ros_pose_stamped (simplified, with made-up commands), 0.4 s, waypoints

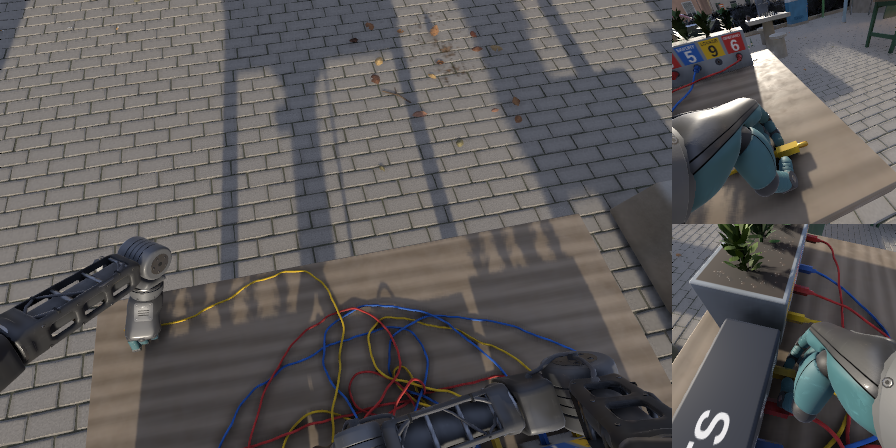R 13 23 30, -39 -27 -88, 12 93 -34, 1, tips 14 37 105, 18 61 109, 7 45 63, -10 43 56. L 380 420 -4, 0 39 -92, 100 -5 -2, 8, tips 18 -30 106, 18 -63 108, 6 -44 74, -10 -40 66. Base. Camera 217 -11 792, 39 -8 -92, -19 -98 0
right_pose: {position: {x: 0.0134, y: 0.0234, z: 0.0302}, orientation: {x: -0.093, y: -0.965, z: 0.158, w: 0.188}}
right_gripper: {position: 0.0013}
right_thumb: {thumb_x: 0.0137, thumb_y: 0.0367, thumb_z: 0.1050}
right_index: {index_x: 0.0181, index_y: 0.0614, index_z: 0.1092}
right_middle: {middle_x: 0.0067, middle_y: 0.0447, middle_z: 0.0628}
right_ring: {ring_x: -0.0102, ring_y: 0.0435, ring_z: 0.0559}
left_pose: {position: {x: 0.3804, y: 0.4203, z: -0.0037}, orientation: {x: -0.711, y: -0.674, z: -0.138, w: 0.142}}
left_gripper: {position: 0.0084}
left_thumb: {thumb_x: 0.0179, thumb_y: -0.0300, thumb_z: 0.1060}
left_index: {index_x: 0.0176, index_y: -0.0634, index_z: 0.1081}
left_middle: {middle_x: 0.0061, middle_y: -0.0435, middle_z: 0.0741}
left_ring: {ring_x: -0.0098, ring_y: -0.0403, ring_z: 0.0658}
base: {forward: 0.0000, left: 0.0000, turn_left: 0.000}

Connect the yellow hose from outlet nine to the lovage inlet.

right_pose: {position: {x: 0.0142, y: 0.0222, z: 0.0302}, orientation: {x: -0.095, y: -0.965, z: 0.158, w: 0.187}}
right_gripper: {position: 0.0151}
right_thumb: {thumb_x: 0.0158, thumb_y: 0.0259, thumb_z: 0.1071}
right_index: {index_x: 0.0172, index_y: 0.0690, index_z: 0.1078}
right_middle: {middle_x: 0.0067, middle_y: 0.0427, middle_z: 0.0698}
right_ring: {ring_x: -0.0102, ring_y: 0.0405, ring_z: 0.0619}
left_pose: {position: {x: 0.3801, y: 0.4193, z: -0.0047}, orientation: {x: -0.711, y: -0.675, z: -0.137, w: 0.143}}
left_gripper: {position: 0.0031}
left_thumb: {thumb_x: 0.0179, thumb_y: -0.0327, thumb_z: 0.1061}
left_index: {index_x: 0.0183, index_y: -0.0578, index_z: 0.1064}
left_middle: {middle_x: 0.0060, middle_y: -0.0436, middle_z: 0.0742}
left_ring: {ring_x: -0.0098, ring_y: -0.0407, ring_z: 0.0656}
base: {forward: -0.0002, left: 0.0000, turn_left: 0.000}
